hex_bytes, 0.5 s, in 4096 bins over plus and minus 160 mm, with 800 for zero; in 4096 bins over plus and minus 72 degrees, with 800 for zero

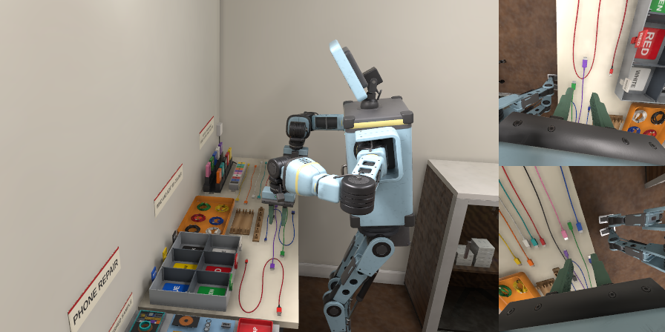R 232 701 1786, 0 100 0, 98 0 -20, 33. L 120 699 1294, 0 100 0, -97 0 25, 33. Base. Camera 872, 1 35 93, 100 -3 0

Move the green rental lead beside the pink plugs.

800800800800800800B26800800800800800800B3F896500877
